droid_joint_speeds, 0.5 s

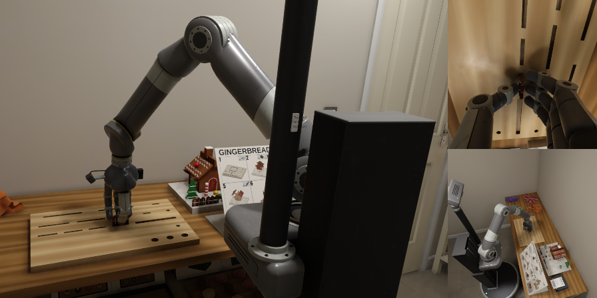R joints -48 39 -8 100 -9 42 24, 503 378 56, 10 1 -100, 99 10 10, 11, tips 0 -18 176, 30 15 178, 0 15 179, -30 16 178. Torso joints 803. Base. Camera -630 497 594, 90 -36 -26, -35 -93 7

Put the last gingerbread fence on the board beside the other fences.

[0.00, 0.00, 0.00, 0.00, 0.00, 0.00, 0.00, 1.00, 0.000, 0.008, -0.003, 0.000, -0.008, -0.001, 0.000, -0.010, -0.002, 0.000, -0.006, -0.001, 0.000, 0.000, 0.000, 0.000]
